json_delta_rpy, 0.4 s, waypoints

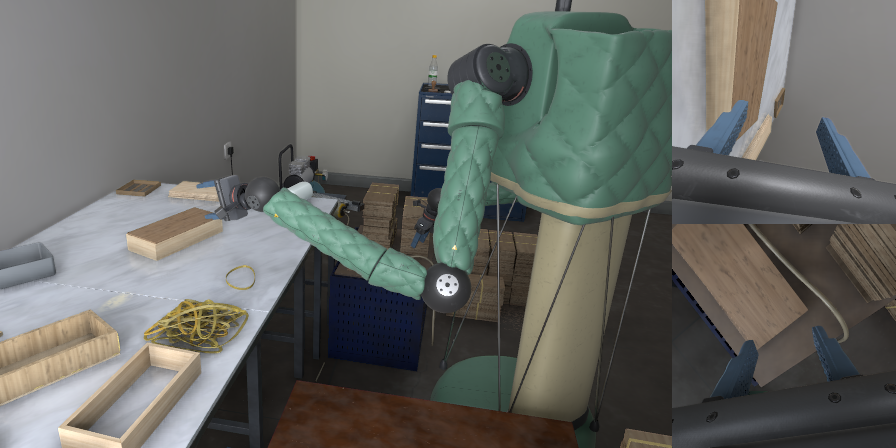R 603 -41 526, 31 13 -94, 39 -92 0, 60. L 416 865 901, 85 44 -29, 25 13 96, 75. Camera -1003 1295 1426, 80 -47 -37, -50 -87 3

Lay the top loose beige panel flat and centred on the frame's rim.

{"done": true}
